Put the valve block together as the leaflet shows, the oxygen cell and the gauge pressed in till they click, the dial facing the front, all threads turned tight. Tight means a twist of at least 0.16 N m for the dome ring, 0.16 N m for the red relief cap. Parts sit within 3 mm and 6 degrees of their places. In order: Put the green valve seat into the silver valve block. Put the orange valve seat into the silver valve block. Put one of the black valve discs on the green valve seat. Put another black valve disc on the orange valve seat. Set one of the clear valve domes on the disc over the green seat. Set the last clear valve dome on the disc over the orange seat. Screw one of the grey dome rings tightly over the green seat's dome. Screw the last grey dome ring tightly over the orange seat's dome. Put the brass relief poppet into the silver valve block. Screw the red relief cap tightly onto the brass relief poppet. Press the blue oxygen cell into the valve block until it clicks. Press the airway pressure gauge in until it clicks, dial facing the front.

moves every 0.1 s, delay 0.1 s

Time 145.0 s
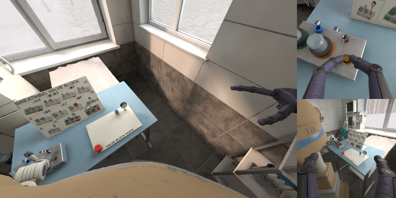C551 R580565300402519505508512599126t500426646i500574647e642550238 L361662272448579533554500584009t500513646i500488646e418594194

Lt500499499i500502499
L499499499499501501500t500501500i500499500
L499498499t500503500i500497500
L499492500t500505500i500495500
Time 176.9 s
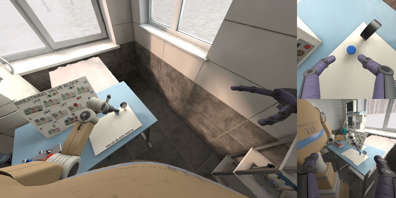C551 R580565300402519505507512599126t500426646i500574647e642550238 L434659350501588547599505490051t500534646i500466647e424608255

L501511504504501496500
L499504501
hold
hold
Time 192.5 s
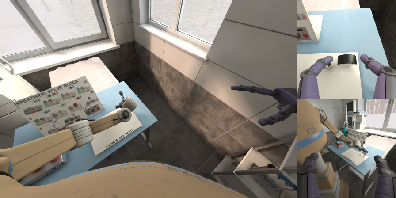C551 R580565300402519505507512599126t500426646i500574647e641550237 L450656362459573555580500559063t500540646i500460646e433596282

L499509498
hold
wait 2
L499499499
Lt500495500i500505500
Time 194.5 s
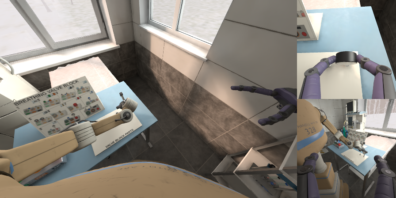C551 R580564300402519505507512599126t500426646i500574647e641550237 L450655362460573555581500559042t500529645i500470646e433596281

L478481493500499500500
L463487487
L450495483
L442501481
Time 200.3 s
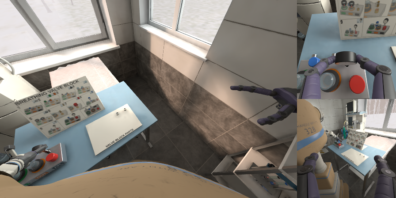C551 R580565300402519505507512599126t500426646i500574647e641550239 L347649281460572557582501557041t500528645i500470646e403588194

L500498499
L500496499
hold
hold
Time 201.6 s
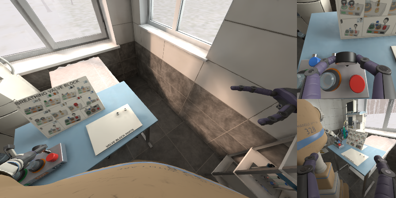C551 R580564300402519505508512599126t500426646i500574647e642550238 L348649280461573556582500557042t500528645i500470646e383568192

L500497499500501501500t500504500i500497500e496495501
L503499495499500502500t500510500i500492500e503499497
L509500486499498503500t500513500i500487499
L518500477498497505500i500491500
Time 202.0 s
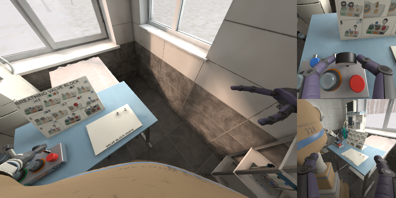C551 R580565300402519505508512599126t500426646i500574647e642550238 L349648279460573556582502557056t500536646i500464647e385568191

L527499468496496508500t500505500
L535495464495496510500
L542489467494497511500
L545482476494497510500
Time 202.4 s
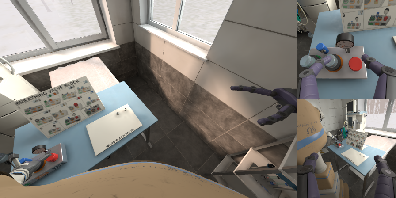C551 R580565300402519505508512599126t500426646i500574647e642550239 L361647267449570549578515560070t500543646i500457647e405572180

L547475489496497508500
L545476496502492504500
L538486494513482499500e574511506
L529496491519476495500e547504505
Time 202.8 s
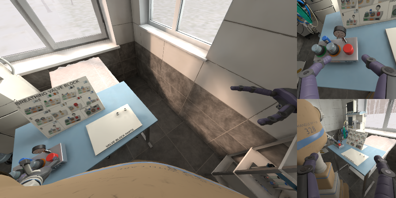C551 R580565300402519505508512599126t500426646i500574647e642550239 L380638261439566543571522567070t500543646i500457647e437578178

L518502491517480495500e518501503
L509504493512487496500e505500501
Le502500501
L500500499
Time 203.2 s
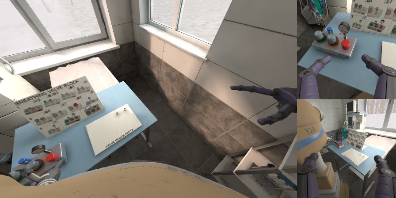C551 R580564300402519505507512599126t500426646i500574647e641550239 L387638258432562540552501585070t500543646i500457647e441578179

L500499499500499500500
hold
L499500500500500500500
hold
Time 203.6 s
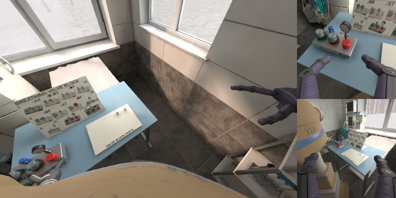C551 R580564300402519505508512599126t500426646i500574647e641550239 L387638258432561540551501586070t500543646i500457647e442578179

hold
hold
hold
hold
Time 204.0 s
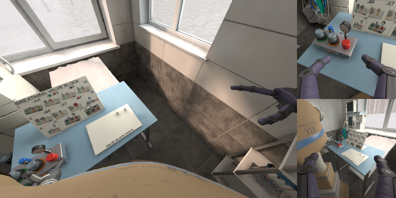C551 R580564300402519505507512599126t500426646i500574647e642550239 L387638258432561540551501586070t500543646i500457647e442578179

hold
hold
hold
hold
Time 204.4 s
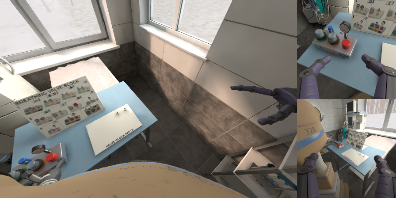C551 R580564300402519505508512599126t500426646i500574647e641550239 L387638258432561540551501586070t500543646i500457647e442578179

hold
hold
hold
hold
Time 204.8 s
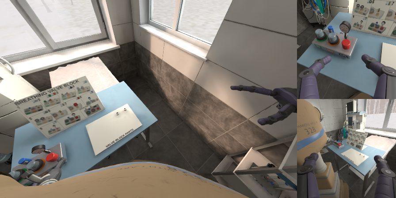C551 R580564300402519505508512599126t500426646i500574647e641550239 L387638258432561540551501586070t500543646i500457647e442578179

done
